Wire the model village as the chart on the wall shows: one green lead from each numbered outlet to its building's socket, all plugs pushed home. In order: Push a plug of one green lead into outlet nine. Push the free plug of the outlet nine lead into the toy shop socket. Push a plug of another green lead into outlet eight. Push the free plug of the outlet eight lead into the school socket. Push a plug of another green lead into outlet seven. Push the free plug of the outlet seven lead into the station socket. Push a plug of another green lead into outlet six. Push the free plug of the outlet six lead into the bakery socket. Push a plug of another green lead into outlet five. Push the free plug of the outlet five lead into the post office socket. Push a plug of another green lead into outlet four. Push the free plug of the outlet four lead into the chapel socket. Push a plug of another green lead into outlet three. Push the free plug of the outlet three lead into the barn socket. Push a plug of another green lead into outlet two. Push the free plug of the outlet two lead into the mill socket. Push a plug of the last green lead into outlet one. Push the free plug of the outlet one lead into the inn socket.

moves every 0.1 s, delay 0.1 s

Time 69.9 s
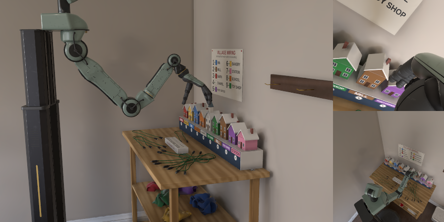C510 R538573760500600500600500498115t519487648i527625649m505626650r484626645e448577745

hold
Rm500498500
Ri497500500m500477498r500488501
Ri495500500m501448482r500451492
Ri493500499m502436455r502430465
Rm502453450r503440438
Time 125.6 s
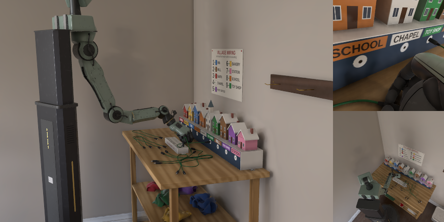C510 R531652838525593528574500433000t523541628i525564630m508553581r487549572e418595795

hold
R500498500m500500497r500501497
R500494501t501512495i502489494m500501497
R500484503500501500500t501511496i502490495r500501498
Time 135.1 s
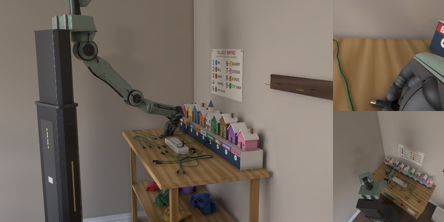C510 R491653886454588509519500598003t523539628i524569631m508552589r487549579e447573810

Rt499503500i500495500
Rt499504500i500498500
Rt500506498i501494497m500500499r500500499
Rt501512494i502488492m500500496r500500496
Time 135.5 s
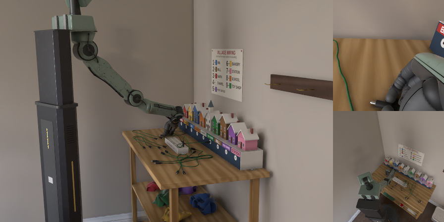C510 R491652886454588509519500598000t523541628i525567631m508552589r487549579e447573810

Rt502518490i504483488
R499501500m500500496r500500496
Rt502519490i504482489m500500496r500500497
Rm500500496r500500497
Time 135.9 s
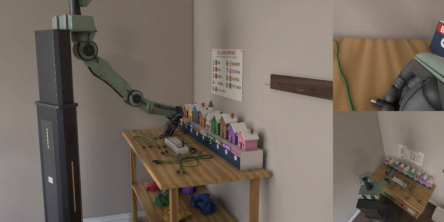C510 R491653886454588509519500598000t523542628i525566630m508552584r487549574e447573810

Rm500500496r500501497
R499498500m500500496r500501497
R500493500
R503482500500503500500t501515492i503486491m500500497r500501497
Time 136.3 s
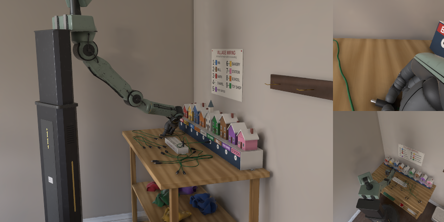C510 R491651886454588509519500598000t523542628i525565631m508552579r487550571e446574809

R506471499501506501500t500511495i502489494m500500497r500501497
R506466496502510502500t501509496i502491495m500501497r500501497
R507465494503513502500t501511495i502489494r500501498
R507465493503514503500t502514493i503487492m500502499
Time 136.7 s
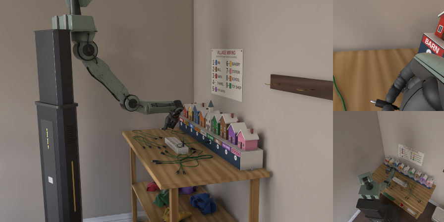C510 R494637885455587518533498594000t523542629i525565631m508553575r487551567e439582804

R509459492504516504500t502516491i503485490m500501500
R511452491506518504500t502518490i504483489
R512446490507519505500t502519489
R516438488509520506500
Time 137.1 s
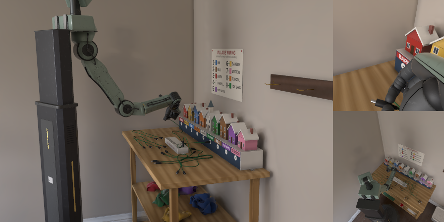C510 R499616881457583537558493582000t523542628i525565631m508554575r487551567e433588797

R520432487511521507500
R520429485512520508500
R518429484513519508500
R518429485514518508500
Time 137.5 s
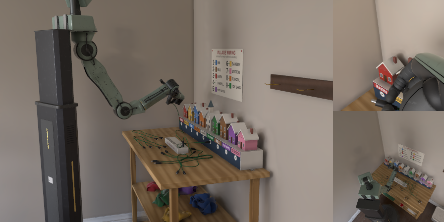C510 R507585876465570563581488558000t523542628i525565631m508554575r487551567e432589792

R520430486515516507500
R522430486516515507500
R523431486517514508500
R522431486518512508500
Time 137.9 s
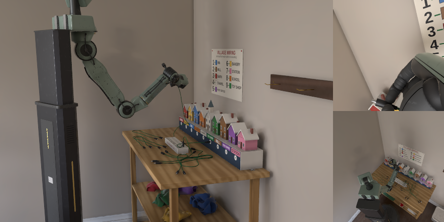C510 R517553870476549584593486534000t523542628i525565631m508554575r487551567e438586790

R520435486517510507500
R516439486516509506500
R513443485515507505500
R510450485514506504500
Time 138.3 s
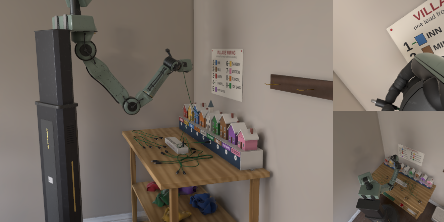C510 R525525864485525596598489518000t523542628i525565631m508554575r487551567e447580789

R507455486513505504500
R505459487512504504500
R504463488511503504500
R502466488511502503500t502518490
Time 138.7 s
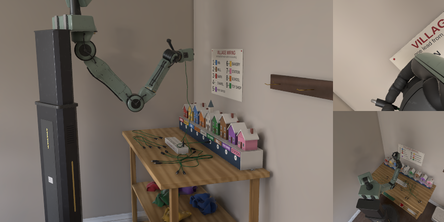C510 R527505858490506599599492510000t523542628i525565631m508554575r487551567e452577788

R501469488510502502500
R501471488509502502500t501515492i503485491r500501500
R500472489508501503500t501511494i502489494m500500499
R499475490507500502500t501508496i502492496
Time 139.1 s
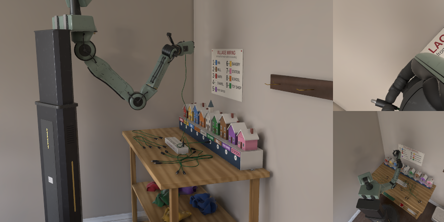C510 R528491853492492599600495507000t523542628i525565631m508554575r487552567e455574786

R499476490507501502500i502492495
R498477490508501502500m500500501
R497477490508500502500
R497477490507500502500
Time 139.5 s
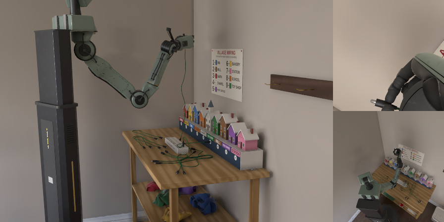C510 R527481848493481598600497506000t523541628i526565631m508554575r487552567e458571785

R497476489507500501500
R497475488508499501500
R495472487509499502500
R493467485510499503500
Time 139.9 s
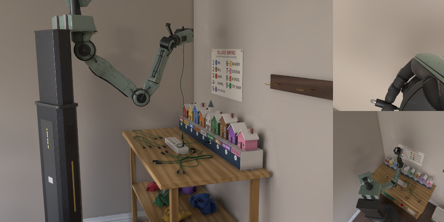C510 R525468843493469595600499507000t523541628i526565631m508554576r487552567e461568783

R492468484510499502500t501509495
R494477488508499501500t501511494i501490494
R497487494505499501500t501512494i502489494
R498495498t501510495i502491495
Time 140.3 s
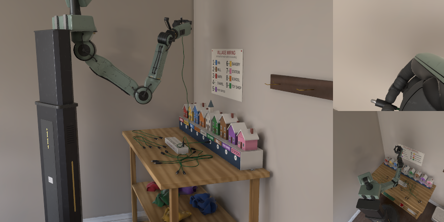C510 R523458838493458590600500508000t523542628i525565631m508554576r487552567e464565782

Rt501509496i501492496
hold
hold
hold
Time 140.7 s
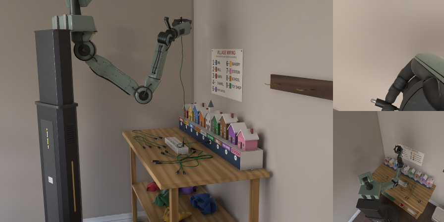C510 R522457837493458590600500508000t523542628i525565631m508554576r487552567e463565782

hold
R499500503500499500500
R497500506
R494500512500498500500
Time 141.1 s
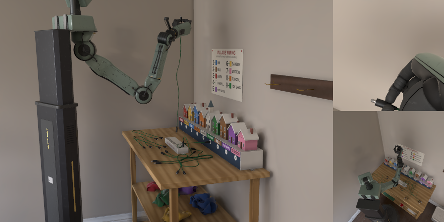C510 R522457839492458590600500509000t523542628i525565631m508554576r487552567e463565783

R492500518500496500500
R490500524499495500500
R488500527499494500500
R487500528500494501500
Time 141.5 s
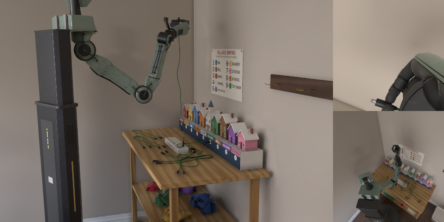C510 R517458849485458590599500517000t523542628i525565631m508554576r487552567e463565788

R486499530500494501500
R484499532500493501500
R484500535500492501500
R483501538499492501500
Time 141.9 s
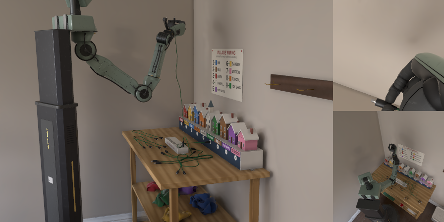C510 R511457863476457587596502527000t523542628i525565631m508554576r487552567e461564797

R482502540499492502500
R482510539498492503500
R483520536497494503500
R484524533495499498500t501510495i502491495
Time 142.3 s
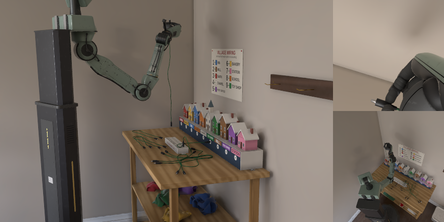C510 R503462880468459585592507538000t523542628i525565631m508554576r487552567e457565806

R484524531494504493500t501509496i502492496
R483524529492507490500t501511495i502490495
R483523528491508488500t502513493i502488493
R484518526492508486500t502515492i502487491
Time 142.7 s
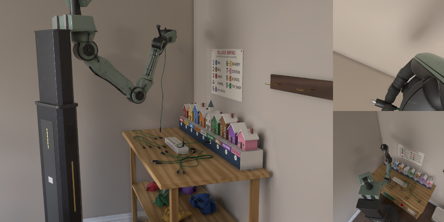C510 R496473894471473592596497529000t523542629i525565631m508554576r487552567e449570813

R486514522492509485500t502517491i503485490
R489512515491512484500t502518490i503483489
R493512507491513484500t502519489
R499515495492513486500
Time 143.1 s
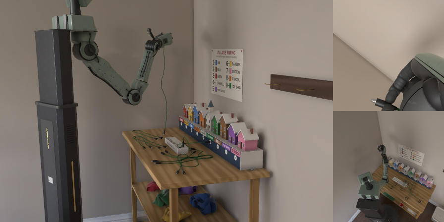C510 R492480901483492598596477514000t523542628i525565631m508554576r487552567e442573818

R507520482493514488500t502517490i503484490
R515528467491518487500t502513493i503488493m500500499
R521537456487523486500
R523543452483525486500t501511495i499490494
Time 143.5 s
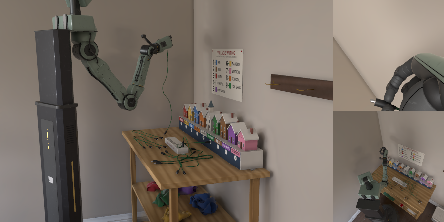C510 R499494888512508599591458493000t522541629i533564631m508554575r487552567e435582810

R524546454480525487500t502513493i494489492
R525550457477525489500t504515492i495487491m500500501
R525554461475523491500t504517491i501485490
R525555462474522493500t505518490i503483489
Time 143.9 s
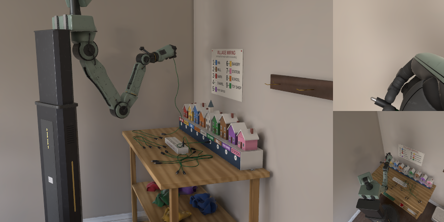C510 R511517867549535580576439480000t522542628i527565631m508554575r487552567e423591800

R526555462472521494500t505519489i502482488
R525556464470519496500i503483488
R524558464469518498500
R522557462469517500500
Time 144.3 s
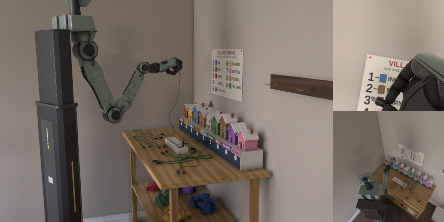C510 R522542849570558542567427489000t523542628i525565631m508554576r487552567e414596793

R520556459468516501500
R518555457466515502500
R517556455465515503500
R515555453464514505500
